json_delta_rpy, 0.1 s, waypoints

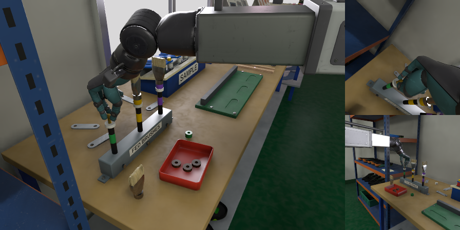R 757 174 169, 0 -5 -100, 100 0 0, 3, tips 14 39 122, 21 60 122, 4 53 121, -9 32 80, -18 32 71. Camera 382 533 480, 42 -74 -53, -87 -49 0

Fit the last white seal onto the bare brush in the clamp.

{"arm": {"position": {"x": 0.3, "y": 0.2, "z": 15.9}, "rotation": {"roll": 0.4, "pitch": -0.3, "yaw": 0.0}, "grip": 0.08, "thumb": {"thumb_x": 0.0, "thumb_y": -3.0, "thumb_z": 0.0}, "index": {"index_x": -1.0, "index_y": 3.0, "index_z": 0.0}, "middle": {"middle_x": 0.0, "middle_y": 3.0, "middle_z": 0.0}, "ring": {"ring_x": 0.0, "ring_y": 0.0, "ring_z": -1.5}, "little": {"little_x": 0.2, "little_y": 0.1, "little_z": 0.3}}}
